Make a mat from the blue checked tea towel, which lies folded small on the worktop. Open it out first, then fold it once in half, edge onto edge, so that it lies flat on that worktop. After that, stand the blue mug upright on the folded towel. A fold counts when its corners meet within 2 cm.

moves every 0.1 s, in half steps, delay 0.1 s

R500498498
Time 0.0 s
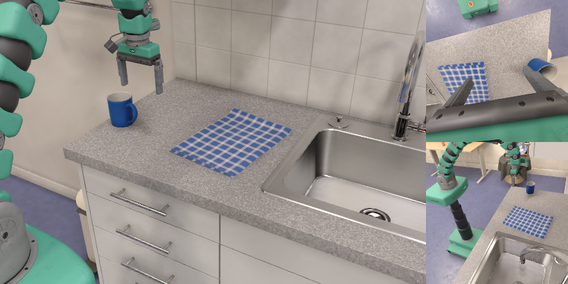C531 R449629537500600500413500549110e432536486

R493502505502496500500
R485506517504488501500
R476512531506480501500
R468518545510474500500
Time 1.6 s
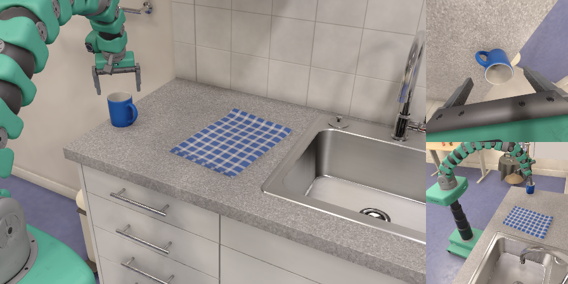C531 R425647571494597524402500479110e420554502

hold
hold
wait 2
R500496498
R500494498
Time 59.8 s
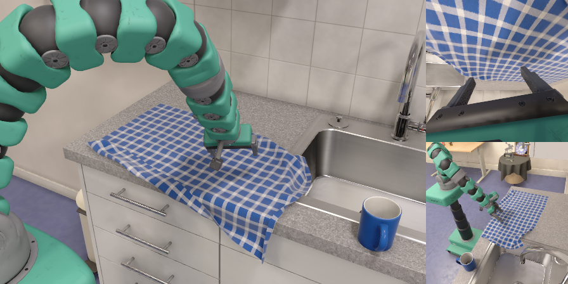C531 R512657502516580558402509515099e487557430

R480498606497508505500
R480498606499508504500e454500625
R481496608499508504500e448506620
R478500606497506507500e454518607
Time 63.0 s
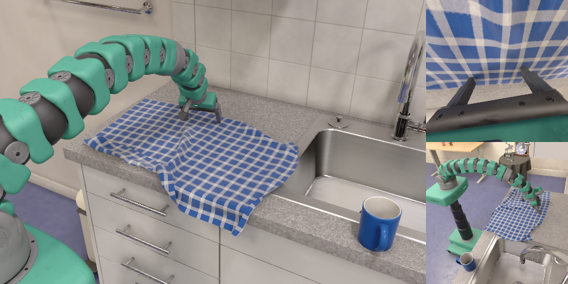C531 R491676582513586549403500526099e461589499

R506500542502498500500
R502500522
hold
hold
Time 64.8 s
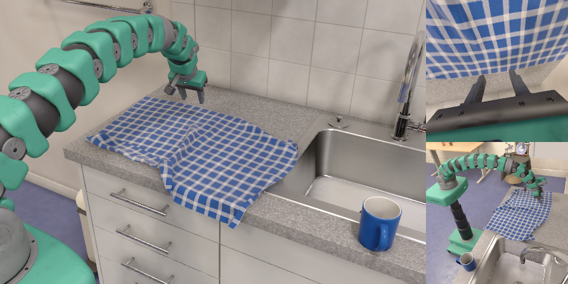C531 R480659582511590543408493538050e454578502

R413488454485528515500
R413494452485528515500
R413498452485528515500
R411500450483530516500
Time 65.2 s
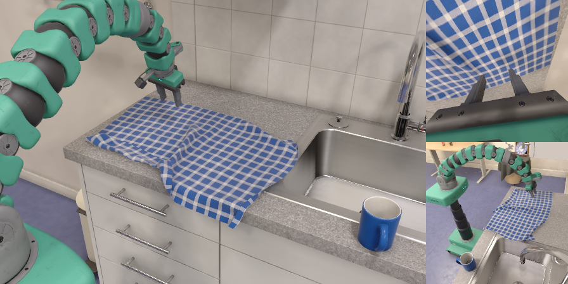C531 R463657572509594532419488557050e442566501

R411498454484530513500
R413500452484530511500
R413498452484530511500
R413498454484530511500
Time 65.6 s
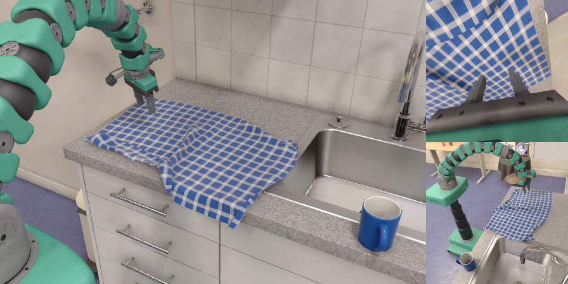C531 R445657562506598520435489575050e429560500

R415508452484530511500
R415516452484530509500
R424524458485526507500
R436528466487524507500
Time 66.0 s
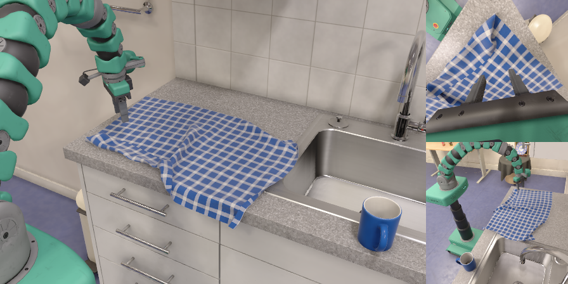C531 R427659552503600509453494588050e418556499

R454526474489518506500
R468518482493512504500
R482508491
R493502495498502500500
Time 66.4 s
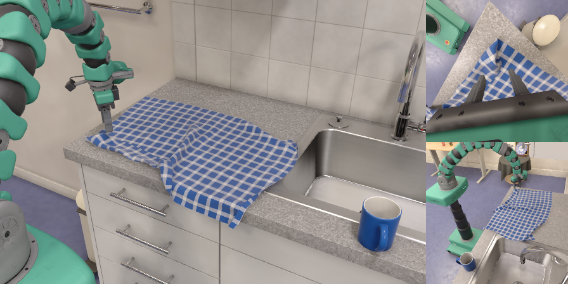C531 R418665547501600502464498593050e411559500

R500498498
hold
hold
R500502498500494500500
R500506500500486500500
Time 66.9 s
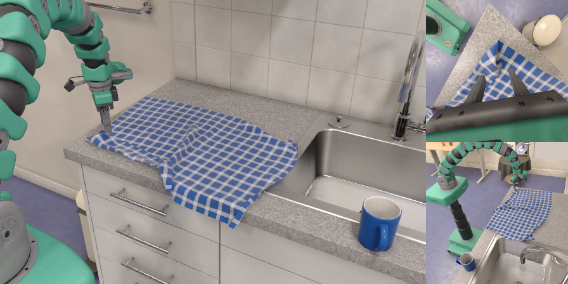C531 R418665547500600501465499593050e411559500

R498510500500478500500
R498512500500472500500
R496514501500468500500
R496514501500468500500
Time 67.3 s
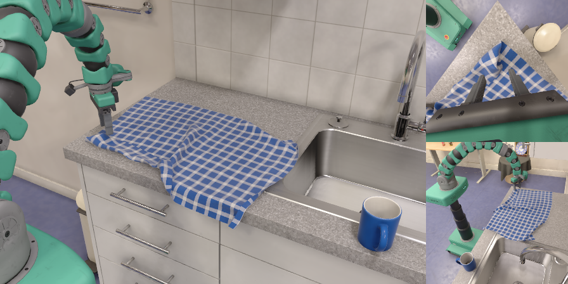C531 R418667547500600501451499587050e411561501

R498514500500470500500
R498514500500472500500
R498516500502480500500
R498520500502488500500
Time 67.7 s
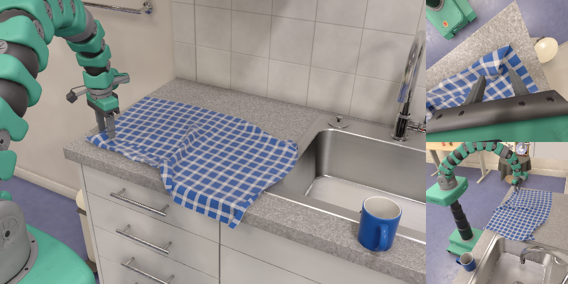C531 R418671547500600501432499574050e412564502

R500522498
R500520498
R500510498
R500502498500500500483
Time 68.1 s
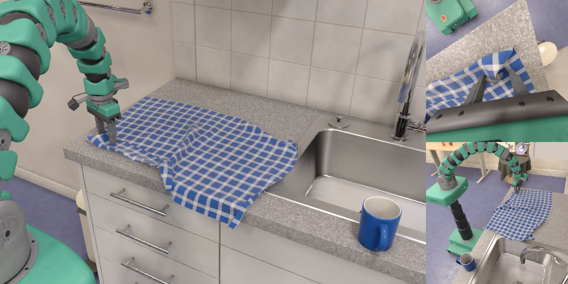C531 R417676547500600501428499570050e412568504

R502498498
R503498495500500500467
R505498493
R505498493500500500491
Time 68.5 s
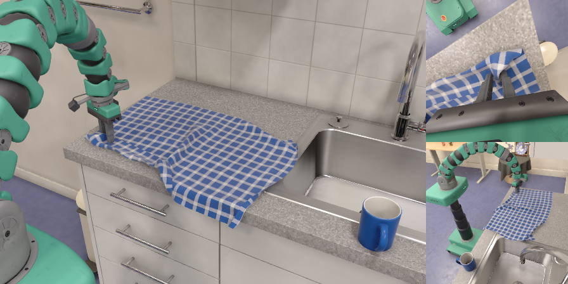C531 R418677547500600501428499570017e412568504

R505498493500500500491
R503498495500500500495
hold
hold
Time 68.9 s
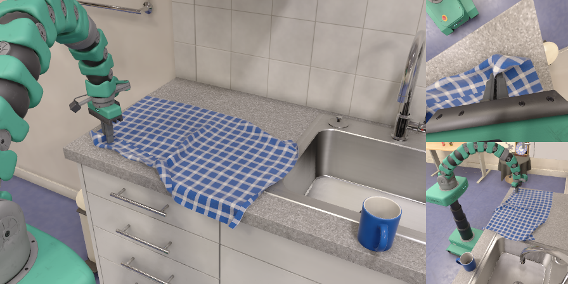C531 R419677546500600501428499570002e413567503

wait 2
R495488497505500493500
R491474496510498488500
R481460496517496482500
R476454493520496480500
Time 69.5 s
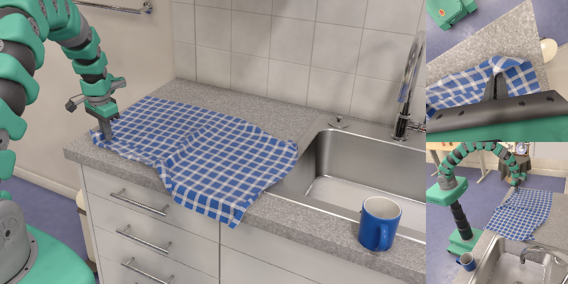C531 R418673545505600507428499569002e409564501

R467454486522496475500
R462456481523496473500
R455468476523494473500
R451478469521496473500
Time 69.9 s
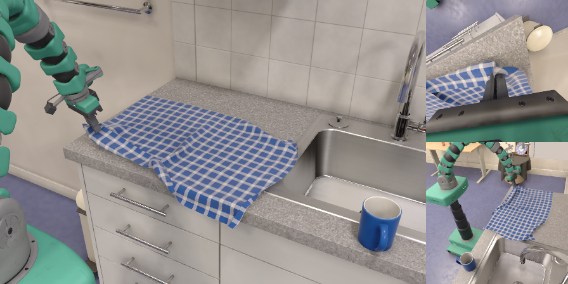C531 R411665542522594524426501567002e389556490

R449490469521496473500
R449498469523496473500
R449510467521496471500
R452514473521496471500e385590413
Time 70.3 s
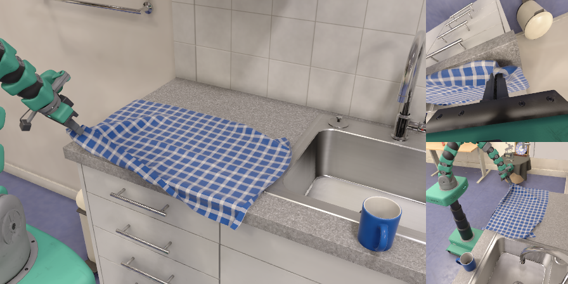C531 R400663536539583541424504565002e361562475

R461518479518498478500e418580435
R473520485513498485500e450552463
R477522488509498486500e463542477
R477518488509500486500e466536482
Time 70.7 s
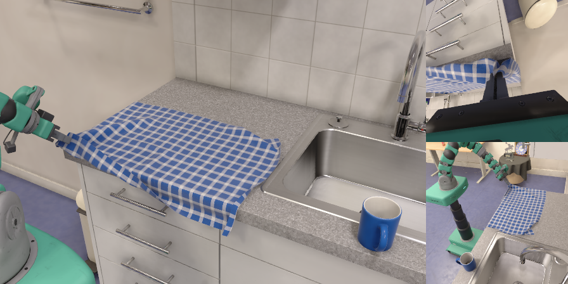C531 R393668532549570551423508564002e342578460

R478522490513500483500e465540487
R476526493515500483500e466546493
R475526495513498485500e472548491
R481516496510498488500e480538494
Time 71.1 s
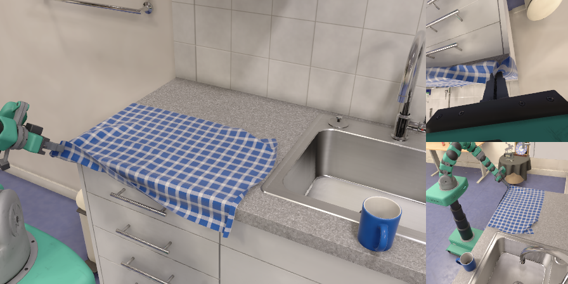C531 R388673530557558558424511564002e335587457

R489510496505500493500e490522500
R496502499e498508498
Re500500502
R498496500500498500500
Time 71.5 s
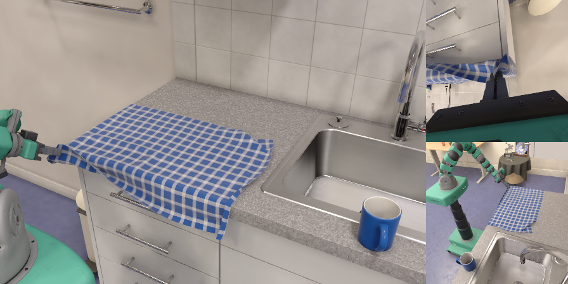C531 R386675529559553560424512564002e332592455

R498498500
hold
hold
hold
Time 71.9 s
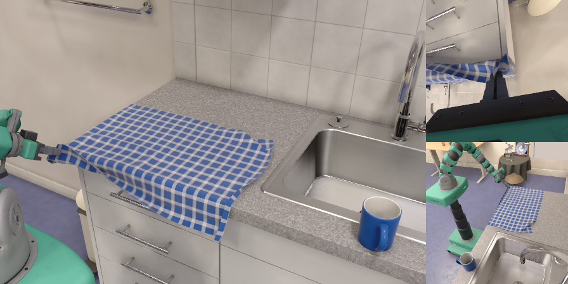C531 R386675529559553561424512564002e332592455

hold
hold
hold
hold
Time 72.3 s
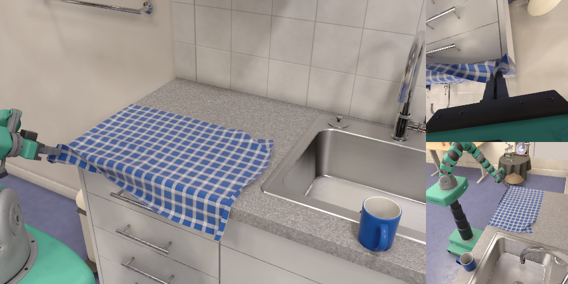C531 R386675529559553561424512564002e332592455

hold
hold
hold
hold
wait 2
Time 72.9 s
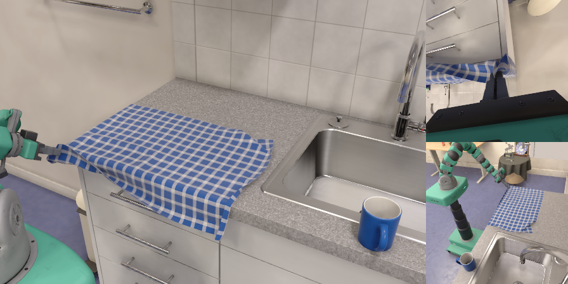C531 R386675529559553561424512564002e332592455

hold
hold
hold
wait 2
R511484504497502505500e507474517
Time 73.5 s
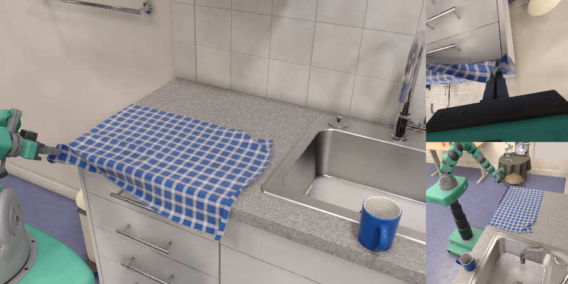C531 R386675529559553561424512564002e332592455

R524468507492502512500e520444529
R537456511487504519500
R545452513484504524500
R551452518485504525500
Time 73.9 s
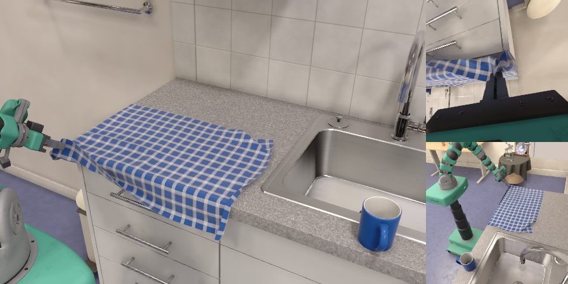C531 R390670531555561556424509564002e337581461

R555460520484504524500
R558468525484506524500
R562474526484506524500
R563482528484506522500e644442557
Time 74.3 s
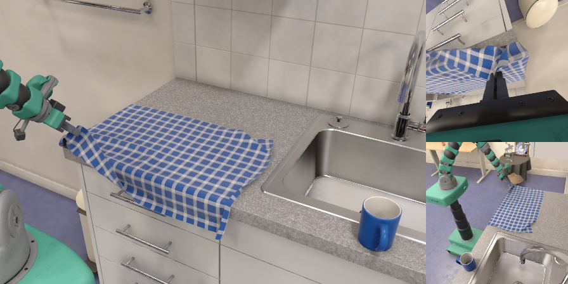C531 R402662535545577546425504567002e359560475

R560488527486506521500e638462546
R560494525486506521500e636478538
R560498527486504521500e633492533
R561506529484504522500e624508528
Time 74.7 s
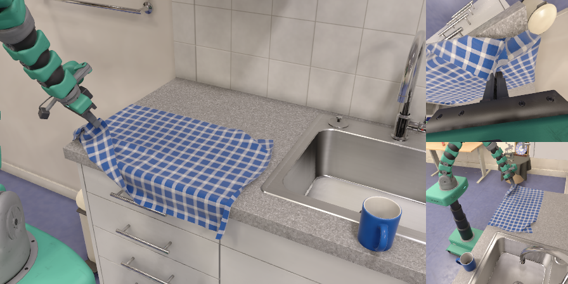C531 R415659541533588533429500570002e390550487

R565512528482506520500e607524528
R562520526482508520500
R560530525482508520500
R558538523482508520500e551562539
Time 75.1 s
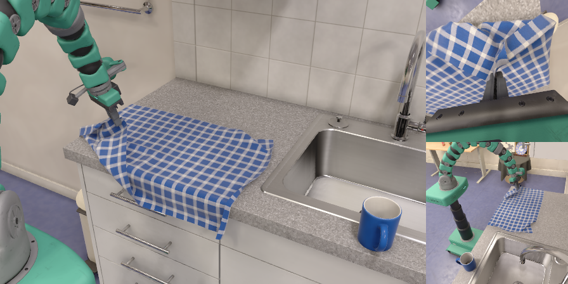C531 R428663548518597518432499574002e415555493

R551544520481506518500e534568548
R538540519483504518500e525570544
R525530513488504513500e519556533
R514520507493502507500e510538518
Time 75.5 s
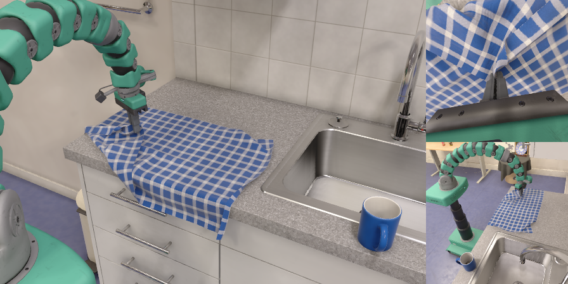C531 R440672552503600503436499577002e425570503

R505508503
hold
hold
hold
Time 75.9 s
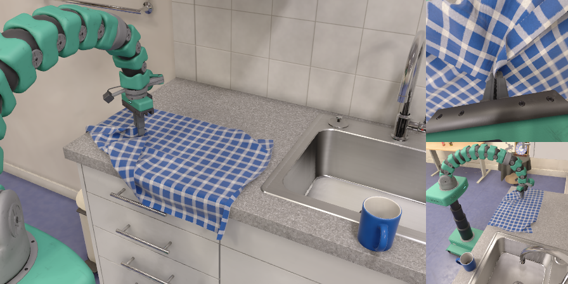C531 R442674553500600500437500578002e426574505

hold
hold
hold
hold
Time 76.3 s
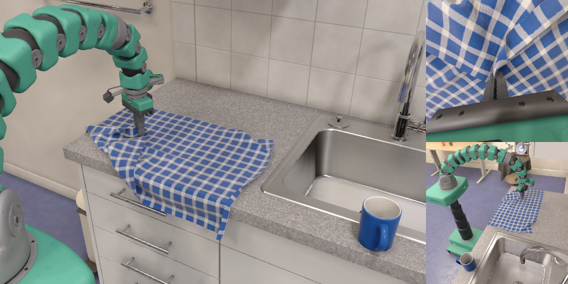C531 R442674553500600500437500578002e426574505

hold
hold
hold
hold
R500498500500500500500
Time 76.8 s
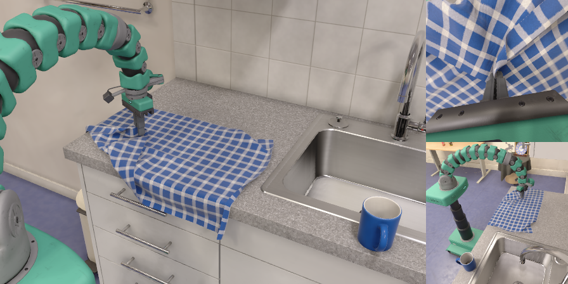C531 R442674553500600500437500578002e426574505

hold
hold
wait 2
R500498500500500500500
hold
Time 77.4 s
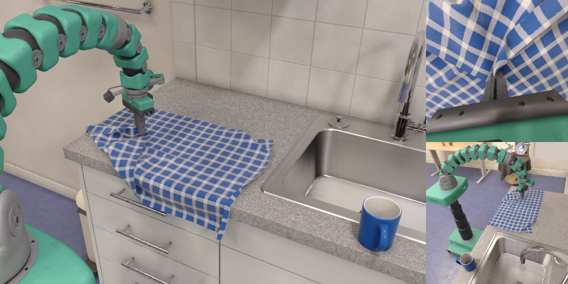C531 R442674553499600500437500578002e427574505

hold
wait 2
R498498500500500500537
hold
hold
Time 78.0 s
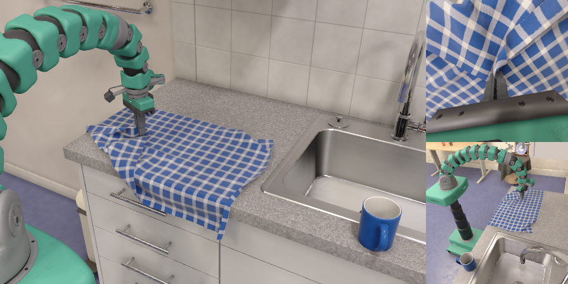C531 R442674553499600499437500578007e427575505

hold
hold
hold
hold
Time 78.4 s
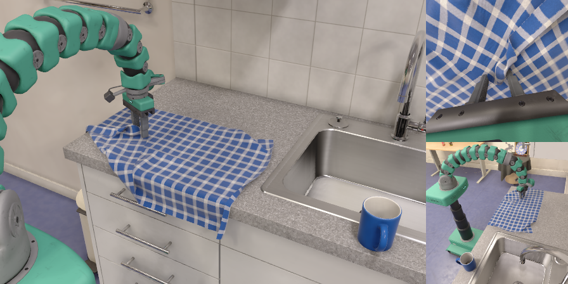C531 R442674553499600499437500578039e427575505

R498478498502500498500
R498456500502500498509
R510436500504500497500
R527432501505498495540
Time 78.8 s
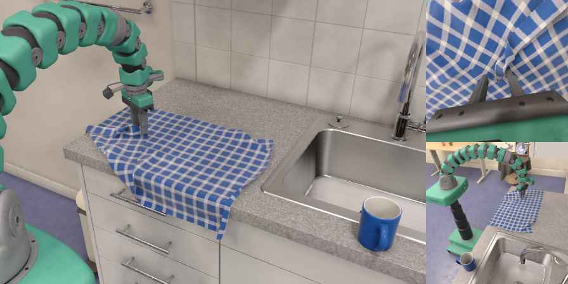C531 R442670553500600500437500578039e426571504

R555446499512492489539
R576470501521488484522
R592488502525486481500
R595490506526486478500
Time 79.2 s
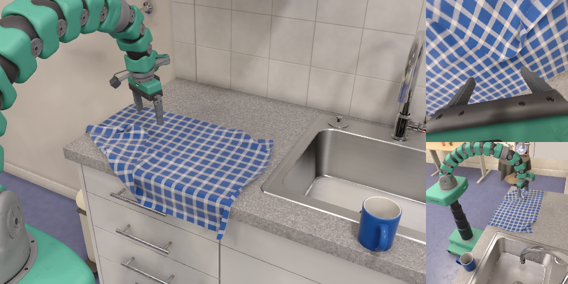C531 R453660554507599510433497574100e432562498

R597492505524486477500
R597496505524486477500
R593506504524486477500
R590512502524486475500
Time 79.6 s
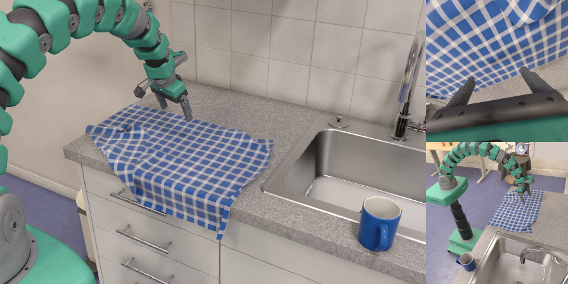C531 R473659556520594529425496566100e443561491

R580524502524488475500
R568532503520490480500
R547530503515492485500
R531522500510494490500
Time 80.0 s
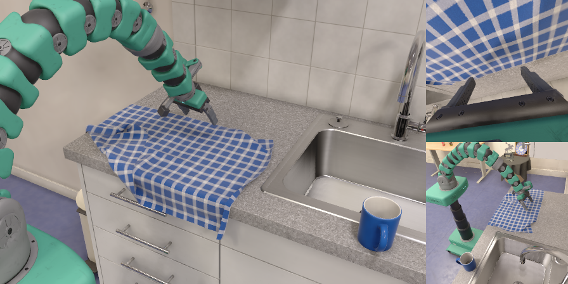C531 R491663557532583545419499559100e452566488

R514510499
hold
R500498500502500500500
hold
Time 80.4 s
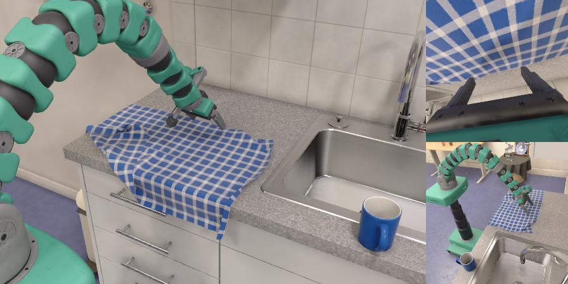C531 R495667557534580550418500557100e454569489

hold
R500510498
R500522498
R498530500
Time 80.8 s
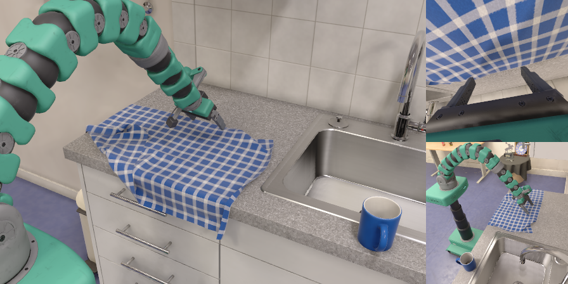C531 R495668557535579550418500557100e454569489

R498528498
R499524496
R500518498
hold
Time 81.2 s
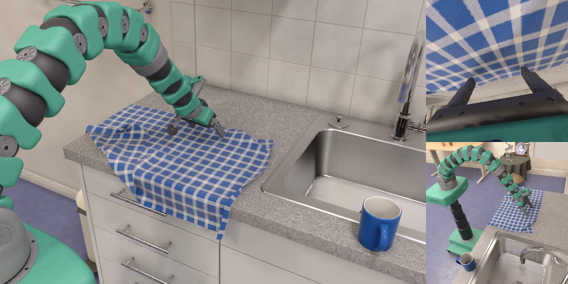C531 R495674557535579550418500557100e453575492

hold
R500496498
hold
hold
R500500498
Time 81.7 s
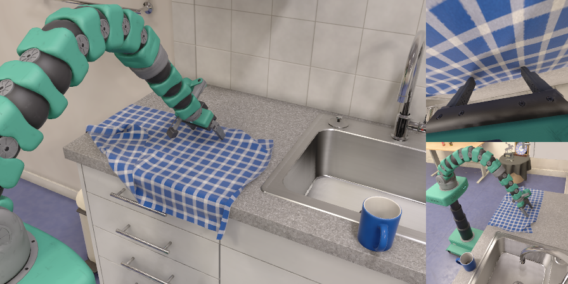C531 R495676557535579550418500557100e453576492

R498502498
hold
hold
hold
